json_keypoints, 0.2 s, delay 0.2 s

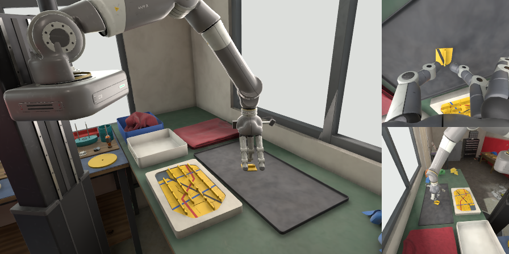R 550 336 73, -1 -1 -100, 10 -99 1, 19, tips 0 -22 175, 30 122 159, 0 20 178, -30 122 159. Base. Camera 509 -571 560, -19 91 -36, 98 18 -8
{"arm": {"points": [551.2, 336.6, 193.0, 548.4, 355.3, 72.8, 552.4, 316.2, 73.1], "thumb": [0.0, -22.2, 175.3], "index": [30.3, 122.1, 159.4], "middle": [0.0, 20.4, 177.8], "ring": [-30.3, 122.1, 159.4]}, "base": [0.0, 0.0, 0.000]}

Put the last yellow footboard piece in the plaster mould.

{"arm": {"points": [552.8, 336.7, 187.6, 550.6, 356.6, 67.7, 555.2, 317.3, 67.6], "thumb": [0.0, -22.4, 175.2], "index": [30.3, 125.4, 156.1], "middle": [0.0, 20.5, 177.8], "ring": [-30.3, 125.7, 155.8]}}
